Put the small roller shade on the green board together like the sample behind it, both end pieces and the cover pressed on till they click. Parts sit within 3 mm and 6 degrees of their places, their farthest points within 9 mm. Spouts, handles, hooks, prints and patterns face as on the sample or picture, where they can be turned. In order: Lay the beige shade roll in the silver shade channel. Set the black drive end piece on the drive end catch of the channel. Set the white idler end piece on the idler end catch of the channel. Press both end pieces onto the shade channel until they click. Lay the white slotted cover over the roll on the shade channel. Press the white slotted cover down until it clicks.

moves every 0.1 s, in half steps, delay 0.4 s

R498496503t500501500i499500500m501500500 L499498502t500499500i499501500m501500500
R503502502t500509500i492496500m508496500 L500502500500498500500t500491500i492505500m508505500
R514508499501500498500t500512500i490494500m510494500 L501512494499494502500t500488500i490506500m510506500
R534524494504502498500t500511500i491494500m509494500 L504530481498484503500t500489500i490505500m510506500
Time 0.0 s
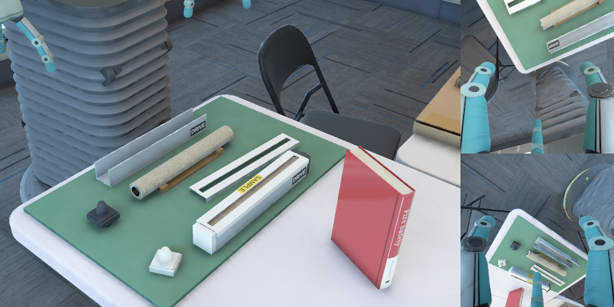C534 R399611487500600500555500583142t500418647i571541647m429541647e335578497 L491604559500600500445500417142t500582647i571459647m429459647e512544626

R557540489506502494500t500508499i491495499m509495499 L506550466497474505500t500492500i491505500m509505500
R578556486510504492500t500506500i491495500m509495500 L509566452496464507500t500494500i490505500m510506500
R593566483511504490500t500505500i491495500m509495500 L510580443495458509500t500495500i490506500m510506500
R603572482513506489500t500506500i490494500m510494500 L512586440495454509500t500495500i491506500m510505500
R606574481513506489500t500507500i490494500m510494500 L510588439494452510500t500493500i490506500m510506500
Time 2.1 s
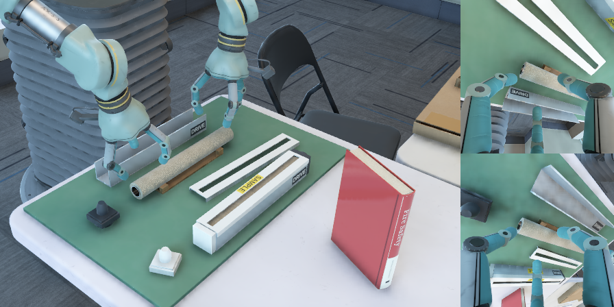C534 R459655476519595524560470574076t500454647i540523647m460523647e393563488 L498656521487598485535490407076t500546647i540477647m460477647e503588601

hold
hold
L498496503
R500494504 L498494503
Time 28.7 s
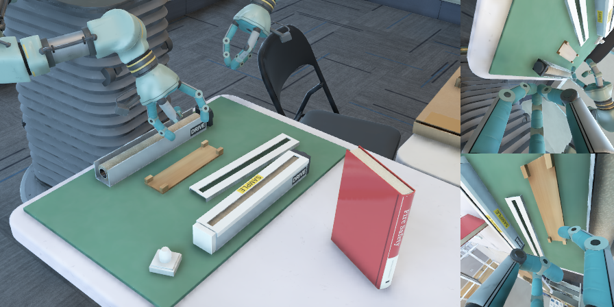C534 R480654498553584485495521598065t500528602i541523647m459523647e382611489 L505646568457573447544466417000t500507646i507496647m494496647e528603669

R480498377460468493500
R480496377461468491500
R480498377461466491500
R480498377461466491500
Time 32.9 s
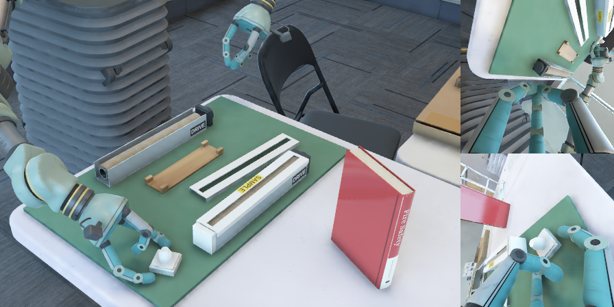C534 R474670427585548479454588512064t500528602i541522646m459522647e382622494 L505646568457573447544466417000t500507646i507496647m494496647e528603669

Ri494499502m507498501
hold
R501498503i494500502m504499501
Ri493499501m504499500
Rm504499500
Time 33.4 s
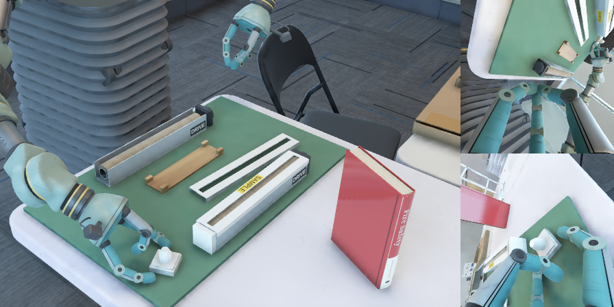C534 R474670427585548478454588512061t500528602i538522648m462522647e382622494 L505646568457573447544466417000t500507646i507496647m494496647e528604669

Ri497501500
Ri496501500m504499500
Ri496500500m504499500
Ri495500500
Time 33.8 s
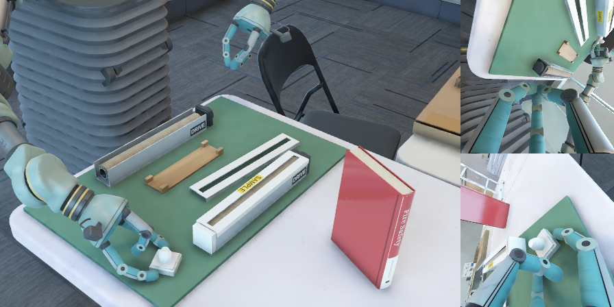C534 R474670427585548479454588512053t500528602i532519649m467520648e382622494 L505646568457573447544466417000t500507646i507496647m494496647e528604669

Ri495500500m503499500
Rm504499500
Ri495500500m505499500
hold
R500494504
R500488504498498503500i495501500
R501476503495494509500 Lm505503498
R501454503492488518500
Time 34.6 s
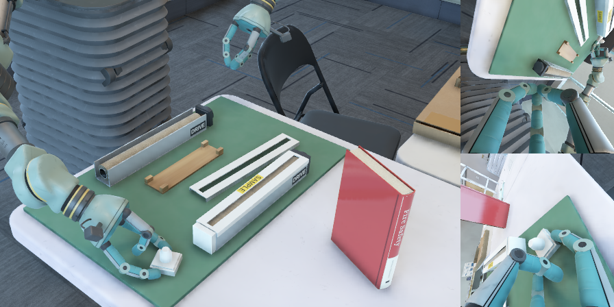C534 R474670427585548479454588512049t500528602i529518650m470519648e383623494 L505646568457573447544466417000t500507646i507496647m494496647e528603669

R500436504491484527500
R493430512489480535500 Lm505503497
R485434521488478540500
R473450538486476543500
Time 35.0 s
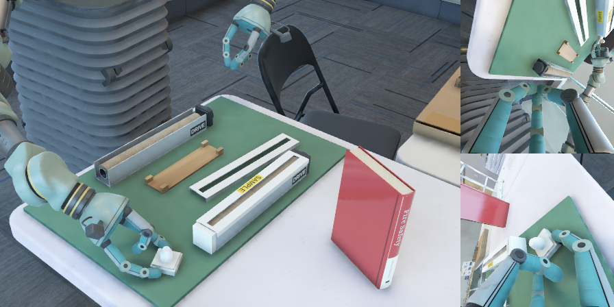C534 R474669427584550479452587510049t500528602i529520651m471519649e382622493 L505646568457573447544466417000t500507646i507496647m494496647e528604669

R463466550486476543500
R455480564486476543500
R451488571486476543500
R449492575486476543500 Lm505502497
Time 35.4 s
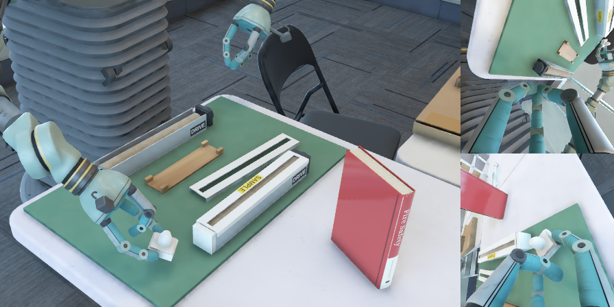C534 R473660428576563485436577499049t500528602i529520651m471519649e381611489 L505646568457573447544466417000t500507646i507496647m494496647e528603669

R451494576486476543500
R451496576486476543500
R451494576486476543500
R451494576486476543500
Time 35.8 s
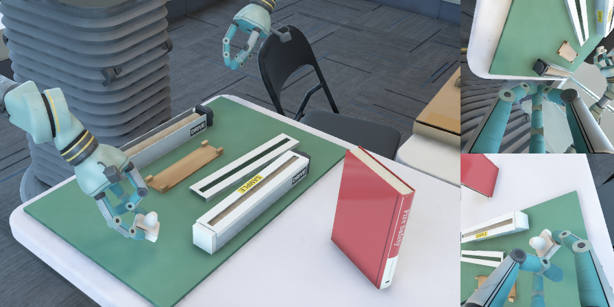C534 R466657438561578488421560485049t500528602i529520651m471519649e374602487 L505646568457573447544466417000t500507646i507496647m494496647e528604669

R451494576486476543500
R451496576486476543500
R451496576486476543500
R453496577486476543500
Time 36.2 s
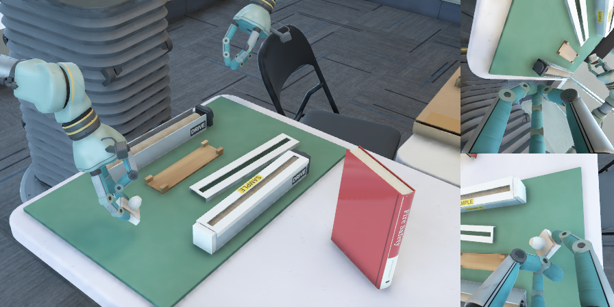C534 R458657449544589488413539470049t500528602i529520651m471519649e369596486 L505646568457573447544466417000t500507646i507496647m494496647e528604669

R453496577486476543500
R453496577488476544500
R453496577488476544500
R454498575486476543500
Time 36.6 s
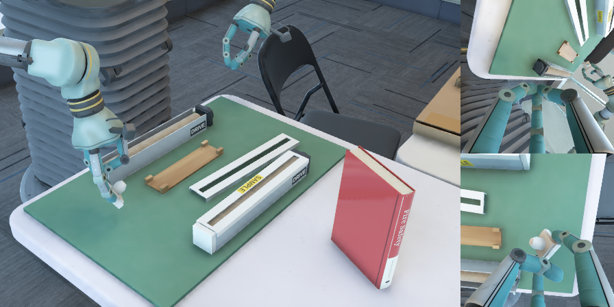C534 R449657460524596485411515456049t500528602i529520651m471519649e367592486 L505646568457573447544466417000t500507646i507496647m494496647e528604669

R457502570486476543500
R463514559486476543500
R473524547486476543500
R483538529487478541500
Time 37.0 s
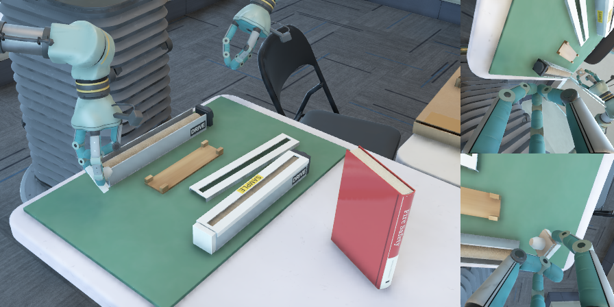C534 R441657472503598480417492445049t500528602i529520651m471519649e369589486 L505646568457573447544466417000t500507646i507496647m494496647e528604669

R493544517488478540500
R498540508491482532500
R500530504493488524500
R501518503
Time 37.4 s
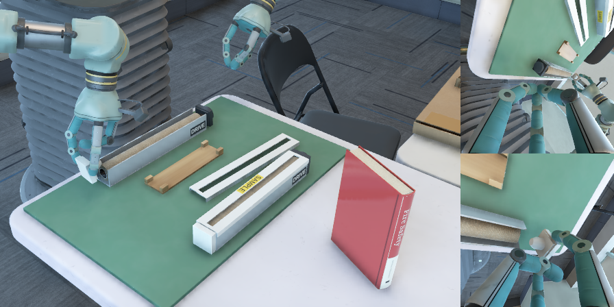C534 R435660480485595472429469436049t500528602i529520651m471519649e375587485 L505646568457573447544466417000t500507646i507496647m494496647e528604669

hold
R499500502499498502500
hold
R499496502
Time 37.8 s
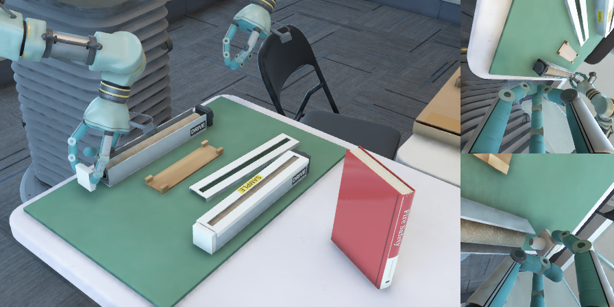C534 R434666481472589465442455432049t500528602i529520651m471519649e386588485 L505646568457573447544466417000t500507646i507496647m494496647e528604669

hold
hold
hold
R499498502
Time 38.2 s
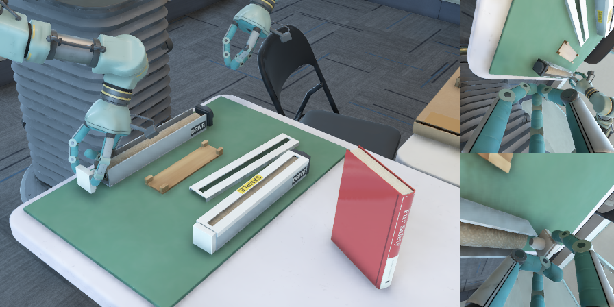C534 R434667481471589464444454432049t500528602i529520651m471519649e388589485 L505646568457573447544466417000t500507646i507496647m494496647e528603669

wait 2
R501502505501498498500
R506506510502496497500
R510510515505494496500
R512510519505492496500
R516506521
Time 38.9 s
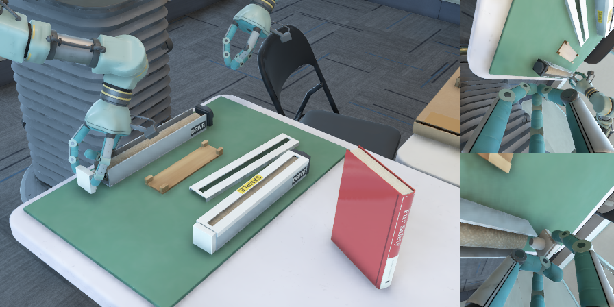C534 R434667481471589464444454432049t500528602i529520651m471519649e388589485 L505646568457573447544466417000t500507646i507496647m494496647e528604669

R516502521
R512498519
R508498514
hold
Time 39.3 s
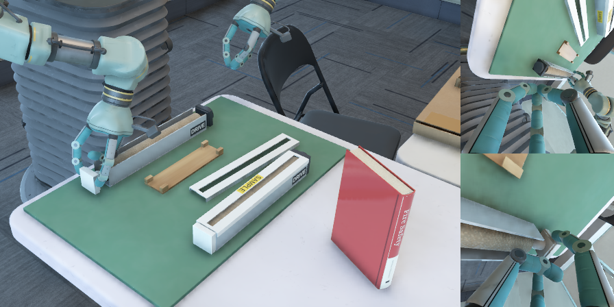C534 R436669483473590465445456429049t500528602i529520651m471519649e388590486 L505646568457573447544466417000t500507646i507496647m494496647e528604669

hold
hold
hold
hold
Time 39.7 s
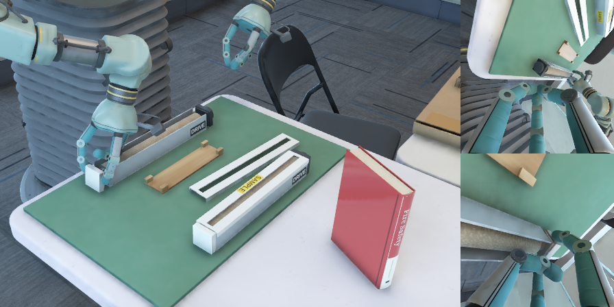C534 R438669486474590466445457428049t500528602i528520651m471519649e390591486 L505646568457573447544466417000t500507646i507496647m494496647e528603669

hold
Ri509505500m491505500
Ri510506501
Ri510506501m490506501
Ri505501498m493503499
Ri506500498m497500498
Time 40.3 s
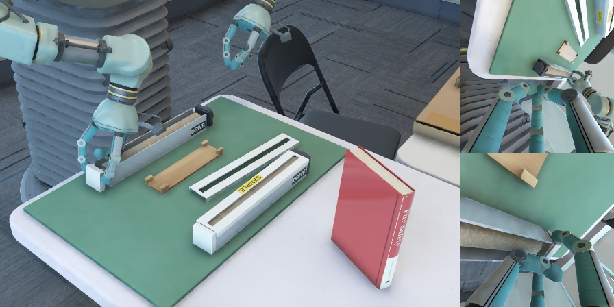C534 R438669486474590466445457428049t500528602i528520651m471519649e391591486 L505646568457573447544466417000t500507646i507496647m494496647e528604669

Ri506500498m498499498
Ri505501498m500499498
hold
Ri500500498
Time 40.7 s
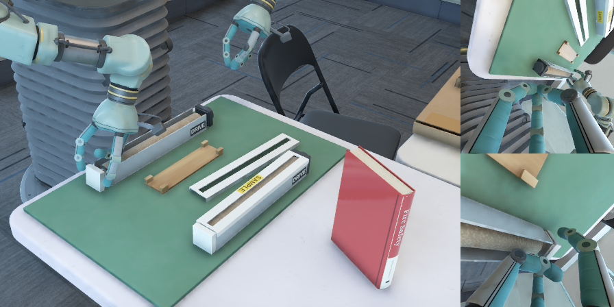C534 R438670486474590466446457428064t500528602i538526652m461525649e391591486 L505646568457573447544466417000t500507646i507496647m494496647e528604669

Ri499499498
Ri498498498
Ri498498499
hold
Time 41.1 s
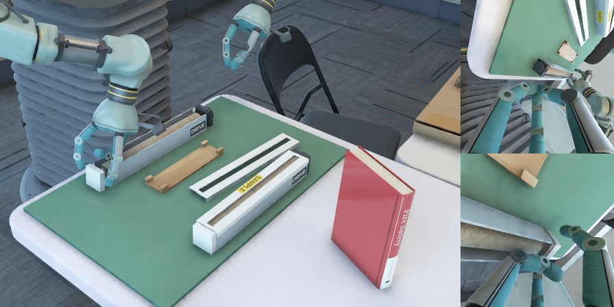C534 R438670486474590466445457428067t500528602i544526648m460523646e391591486 L505646568457573447544466417000t500507646i507496647m494496647e528603669

hold
R499488502
R499476502
R499456502
R499440502
R499440502
R499450502
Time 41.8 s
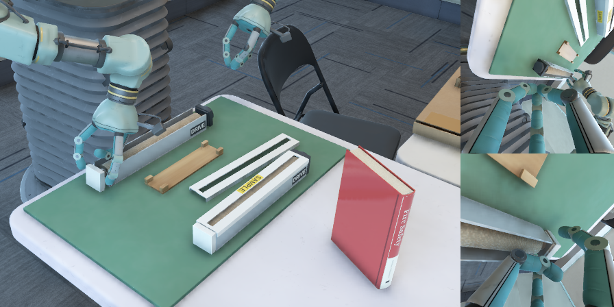C534 R438669486474590466445457428065t500528602i541523647m460523646e391591486 L505646568457573447544466417000t500507646i507496647m494496647e528604669

R499470502
hold
R499492502
hold
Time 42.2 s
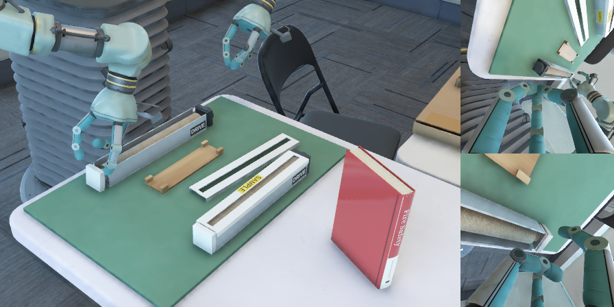C534 R438663486474590466445457428065t500528602i541523647m460523646e390586486 L505646568457573447544466417000t500507646i507496647m494496647e528603669

hold
hold
R498496499503504499500t500473541i496498500m504497500 L494506494
R496496495506508497500t500467544 L486516485
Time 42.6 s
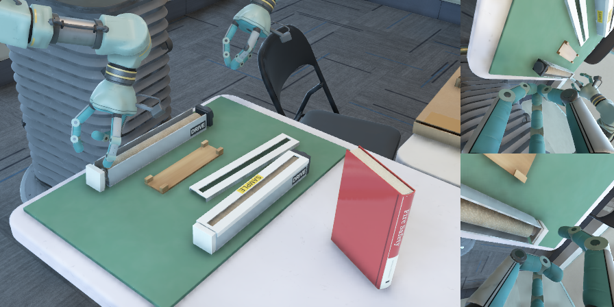C534 R438659486474590466445457428065t500528602i541523647m460523646e389584485 L505646568457573447544466417000t500507646i507496647m494496647e528604669

R492496490514518492500t500471533i496498500m504497500 L471536467
R488496486521524487500i495498500m504498500 L458552452498502499500
R485496482526532483500i495497500m504498500 L452568447
R482496480529534482500i495497500m504498500 L457574451
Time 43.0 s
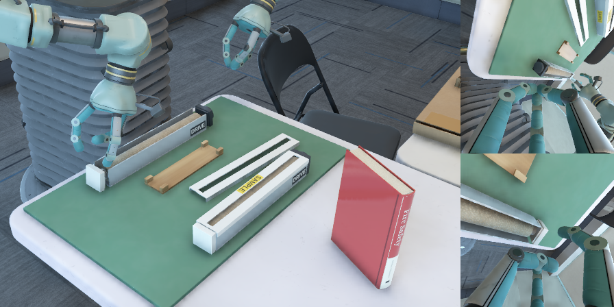C534 R438658486474591466445458428055t500517627i539523647m461522646e389584485 L505646567457573447544466417000t500507646i507496647m494496647e528604669

R482496480529536482500i495497500m504498500 L467574465
R482496480529536482500i495497500m504498500 L478570478
R482496480532538482500i495497500m504498500 L484562484
R482496480532538482500i495497500m504498500 L486554485
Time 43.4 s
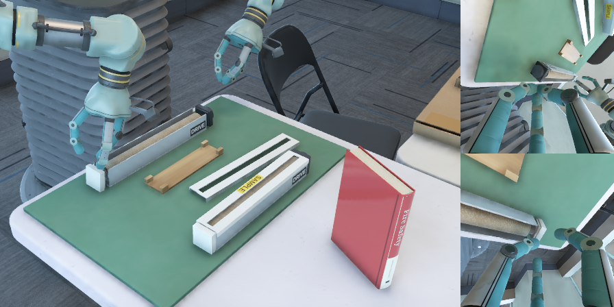C534 R436659484476595480433469432039t500496647i534520647m466519647e384585485 L499655560457573447543466417000t500507646i507496647m494496647e527608663

R482496480532538482500i495497500m504498500 L487540487
R482496480532536482500i495497500m504498500 L490528489500500500500
R482496480530536481500i495497500m504498500 L491516495
R482496480530536481500i495497500m504498500
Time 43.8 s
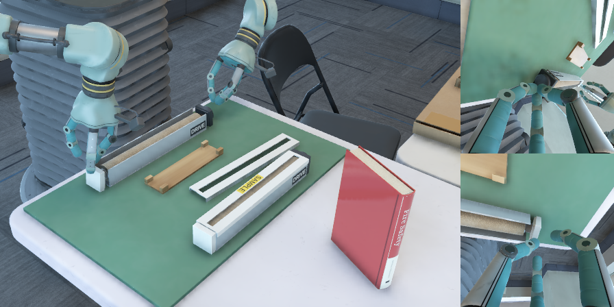C534 R434659481484599500419487443031t500496647i528516647m470517646e375587485 L496666556457573447543466417000t500507646i507496647m494496647e524615657

R482496480529538482500i495497500m504497500
R482496480531538483500i495497500m504497500
R481498482531538483500i495497500m504497500
R482498480532538482500i495497500m504498500
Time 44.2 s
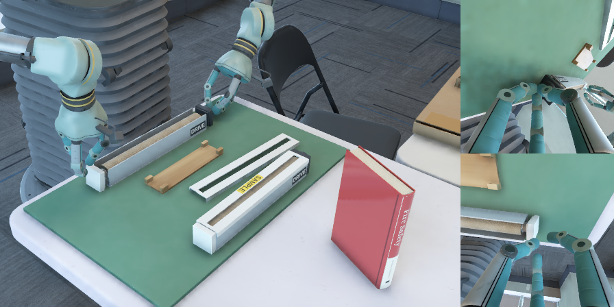C534 R432658479494598517410502457024t500496647i523513647m474515646e368589486 L494671554456573447543466417000t500507646i507496647m494496647e523619655

R481500482532538482500i495497500m504498500
R482504483532536482500i495497500m504498500
R484512488530536481500i495497500m504498500
R489522491530536481500i495497500m504498500
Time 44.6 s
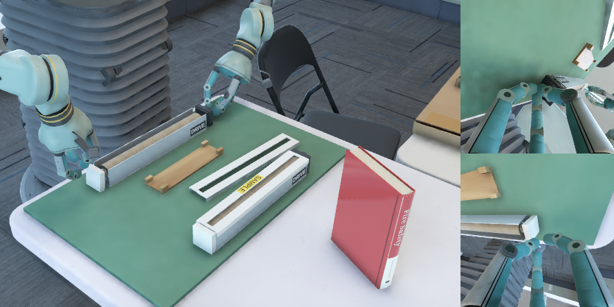C534 R429658475510593535403517481015t500496647i517510647m480511647e362591487 L494671554457573447543466417000t500507646i507496647m494496647e522619655

R494534499529536482500i494497499m504498500
R498542503527532486500i494497499m504497500
R504548509520524489500i494496499m504497500
R510548515512516491500m505497500
